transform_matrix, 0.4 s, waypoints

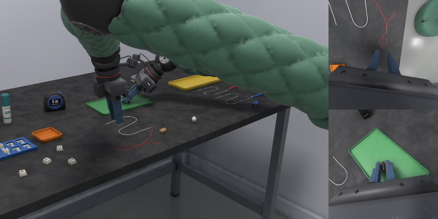R 1070 233 23, 30 64 -71, 90 -43 0, 14. L 754 441 105, -1 -18 -98, -100 4 0, 24. Camera -245 968 573, 77 -53 -36, -56 -83 4
right matrix: 0.305 0.902 0.304 1.070 0.639 -0.431 0.637 0.233 0.706 0.000 -0.708 0.023; gripper: 0.014
left matrix: -0.040 -0.999 -0.007 0.754 -0.984 0.041 -0.176 0.441 0.176 0.000 -0.984 0.105; gripper: 0.024

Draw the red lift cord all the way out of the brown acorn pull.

right matrix: 0.302 0.905 0.301 1.070 0.642 -0.426 0.638 0.235 0.705 0.001 -0.709 0.021; gripper: 0.007
left matrix: -0.039 -0.999 -0.013 0.754 -0.983 0.040 -0.180 0.442 0.180 0.006 -0.984 0.107
